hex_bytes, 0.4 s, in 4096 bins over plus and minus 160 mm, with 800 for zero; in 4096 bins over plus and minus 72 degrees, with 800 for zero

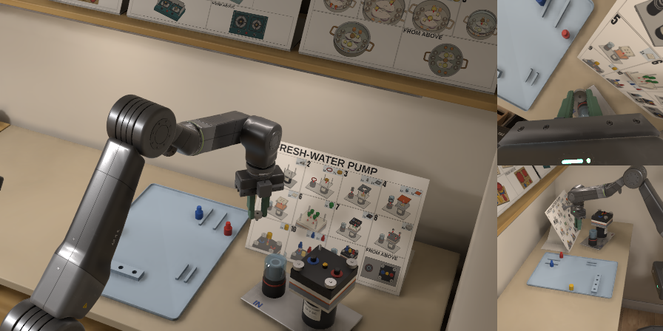R 60 1050 1355, -1 100 0, 95 1 32, 23. Base. Camera 1219, 2 56 83, 100 -4 0

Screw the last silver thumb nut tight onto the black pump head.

3CFA0D6A77FD8084DDFFF800800800
